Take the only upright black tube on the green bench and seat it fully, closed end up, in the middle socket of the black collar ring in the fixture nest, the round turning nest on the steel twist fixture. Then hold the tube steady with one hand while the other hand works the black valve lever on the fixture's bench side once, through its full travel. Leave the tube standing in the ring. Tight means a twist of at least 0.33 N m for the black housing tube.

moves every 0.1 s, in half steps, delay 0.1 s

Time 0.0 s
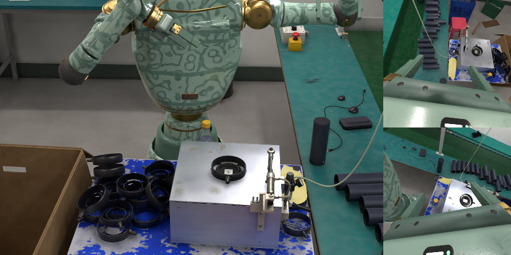C531 R504688684579561500531459414110e411708682 L613671694492567427402507517110e637694768

hold
L499510503503498501500
L499530504504494501500
L500556506509488501500
L499580509512482505500
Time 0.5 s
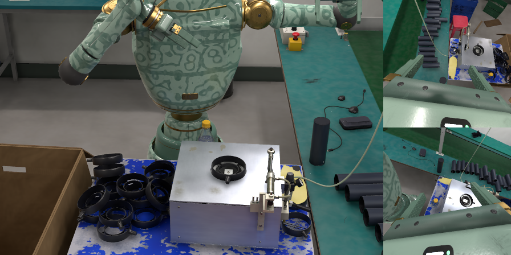C531 R504688684579561500531459414110e411708682 L613676694494569428401506514110e637696768

R499498503 L499596511514480506500
L499602511518478505500
L497604511518478505500e486552523
L497604511518478503500e486542536
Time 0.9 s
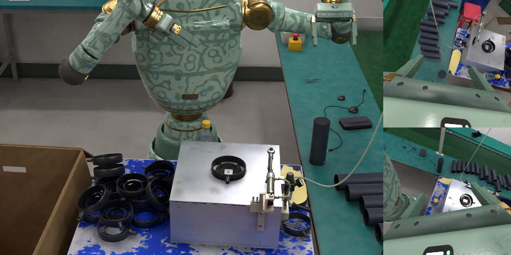C531 R504688684579561500531459414110e411708682 L613697696502577436400501499110e635710769

L498604513518478503500e485536545
L498606513516478505500e482530543
L498604513516476505500e485522540
R500500500 L497604511518476503500e489514537
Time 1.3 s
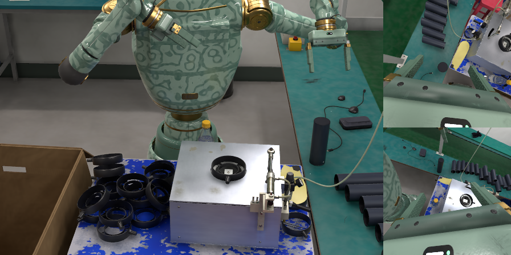C531 R504688684579561500531459414110e410708682 L612720699509584447402499482110e631719777

L497604511518478503500e492500534
L496604514516478505500e493498532
L496600514516478505500e498494521
L498594513514480504500e502482514
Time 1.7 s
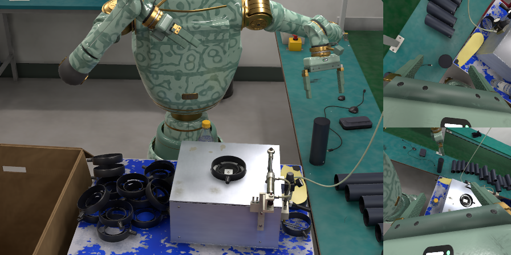C531 R504688684579561500531459414110e411708682 L611743701514591460406499465110e629720785

L497578511511484503500e506480506
L497554509509488501500
L497530505504492501500
L501510502
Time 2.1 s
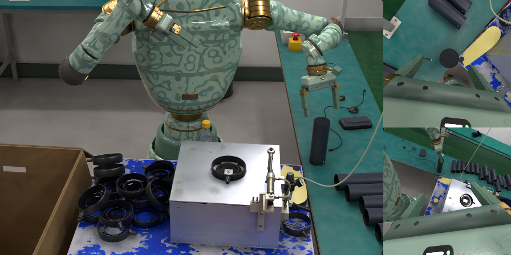C531 R504688684579561500531459414110e411708682 L610758703516594469411500455110e630717786

L501500502
hold
hold
L499512496
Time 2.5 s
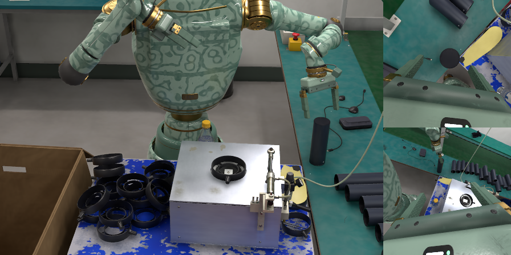C531 R504688684579561500531459414110e411708682 L611759703516594469411500454110e630717786

L498528492e504492492
L500546487e507486489
L502558487
L504556486500500500500
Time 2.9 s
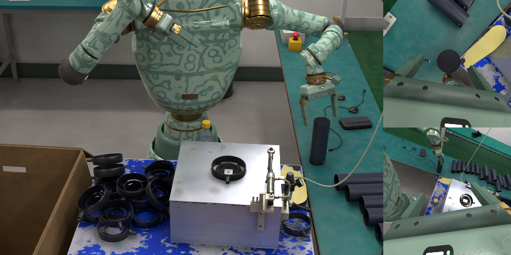C531 R504688684579561500531459414110e411708682 L610766701516594469411500454110e631716785

L506548486
L507538489
L506528492
L503514495
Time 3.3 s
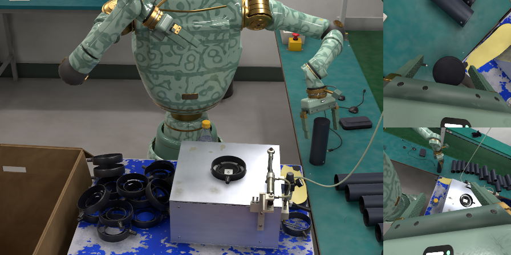C531 R504688684579561500531459414110e411708682 L612776698516594470411500454110e631717782

hold
hold
L499498503500500500460
L499500503500500500460
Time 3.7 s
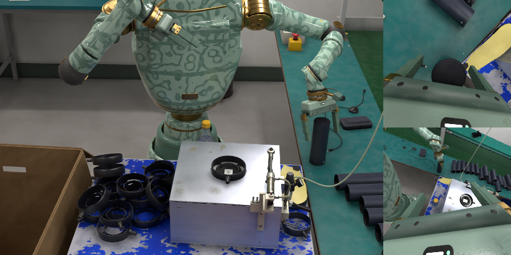C531 R504688684579561500531459414110e411708682 L612778698516594469411500455095e631718781

L500500500500500500460
L500498500500500500460
L501498502500500500460
L501500502500500500490
